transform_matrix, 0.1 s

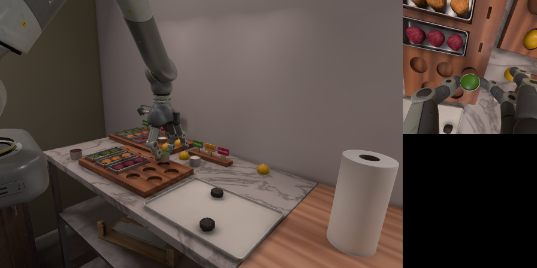R 547 116 69, 2 1 -100, 94 35 3, 36, tips 0 -31 175, 30 95 176, 0 28 178, -30 102 174. Base. Camera 85 -621 392, 63 73 -28, 76 -65 3
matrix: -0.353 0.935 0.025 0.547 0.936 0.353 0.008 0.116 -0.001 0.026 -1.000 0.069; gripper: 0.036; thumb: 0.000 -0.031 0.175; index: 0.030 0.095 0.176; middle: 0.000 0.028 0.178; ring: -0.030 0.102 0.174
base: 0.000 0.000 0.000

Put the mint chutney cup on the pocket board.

matrix: -0.353 0.936 0.012 0.548 0.935 0.352 0.049 0.115 0.042 0.028 -0.999 0.066; gripper: 0.021; thumb: 0.000 -0.004 0.165; middle: 0.000 -0.011 0.160; ring: -0.030 0.108 0.170
